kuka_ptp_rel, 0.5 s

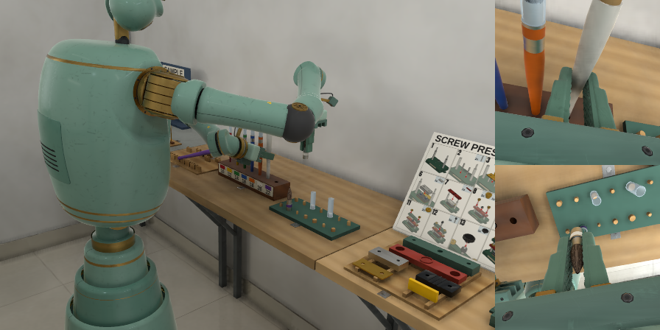R joints 80 48 -64 97 126 -130 -89, 509 -276 201, 0 0 -100, 1 -100 0, 12. L joints 73 -7 -104 89 39 -120 -36, 508 -105 130, 93 1 -37, 1 -100 0, 14. Torso joints 324. Base. Camera -523 -1304 647, 58 74 -33, 79 -62 1

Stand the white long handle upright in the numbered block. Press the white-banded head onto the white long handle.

R: GRIP(0.0)
L: PTP_REL {A1 -0.87, A2 -0.20, A3 -1.37, A4 -1.43, A5 -1.43, A6 1.50, A7 0.48}
L: GRIP(0.0)
